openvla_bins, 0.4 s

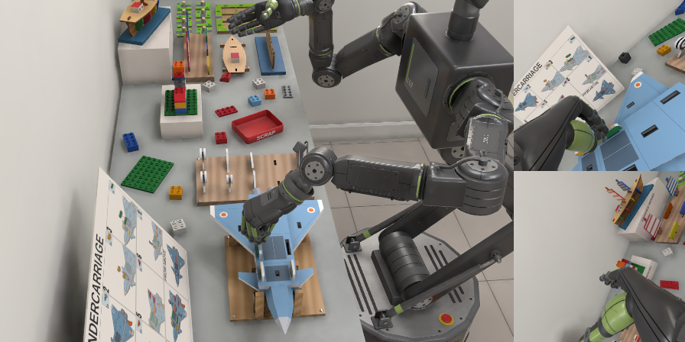R -26 -401 1605, -60 49 -63, -74 -5 67, 96, tips 15 -12 123, 21 106 124, 4 106 125, -13 107 122, -28 104 102. L 6 139 1292, -4 80 60, 99 -2 10, 0, tips 14 -40 124, 22 -47 124, 6 -50 124, -9 -41 60, -21 -40 54. Base. Camera 1081, 2 -76 -65

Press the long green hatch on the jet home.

127 129 128 128 128 128 255 128 128 128 128 128 128 128 128 128 128 128 128 128 128 128 127 119 119 129 128 128 1 128 128 128 129 127 128 128 128 128 128 128 128 128 128 128 128 128 128
